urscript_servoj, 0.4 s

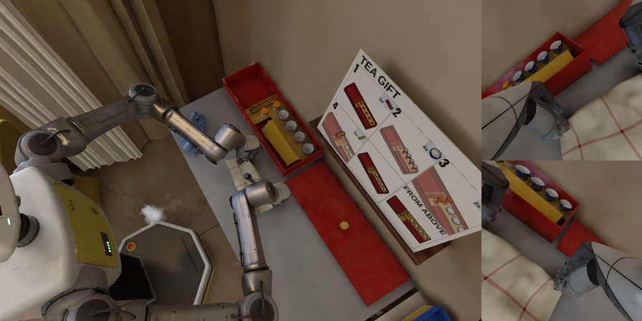R joints 55 37 -71 99 39 -76 76, 650 -91 37, -22 0 -97, 97 0 -22, 0, tips 17 43 135, 23 53 135, 6 54 135, -12 52 132. L joints 52 37 -67 99 38 -77 73, 653 106 35, -22 0 -97, -97 -1 22, 0, tips 17 -42 133, 19 -57 134, 7 -48 68, -11 -47 61. Torso joints 761. Base. Camera 448 -347 1169, 14 37 -92, 88 -48 -6
servoj([0.9541, 0.6378, -1.2448, 1.7277, 0.6884, -1.3251, 1.3199]) # right
rq_move(255) # right
set_thumb([0.017, 0.043, 0.135]) # right
set_index([0.023, 0.053, 0.135]) # right
set_middle([0.006, 0.054, 0.135]) # right
set_ring([-0.012, 0.052, 0.132]) # right
servoj([0.9035, 0.6402, -1.1752, 1.7223, 0.6679, -1.3479, 1.2690]) # left
rq_move(255) # left
set_thumb([0.017, -0.042, 0.133]) # left
set_index([0.019, -0.057, 0.134]) # left
set_middle([0.007, -0.048, 0.068]) # left
set_ring([-0.011, -0.047, 0.061]) # left
set_torso([0.761])
set_base([0.000, 0.000, 0.0000])

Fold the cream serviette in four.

servoj([0.9410, 0.6948, -1.2532, 1.8997, 0.6076, -1.3932, 1.4175]) # right
set_thumb([0.020, 0.066, 0.126]) # right
set_index([0.021, 0.039, 0.129]) # right
set_middle([0.006, 0.049, 0.132]) # right
servoj([0.8742, 0.6907, -1.1697, 1.9003, 0.5806, -1.4318, 1.3538]) # left
set_thumb([0.018, -0.055, 0.128]) # left
set_index([0.020, -0.046, 0.129]) # left
set_middle([0.007, -0.048, 0.069]) # left
set_base([0.000, 0.000, 0.0001])
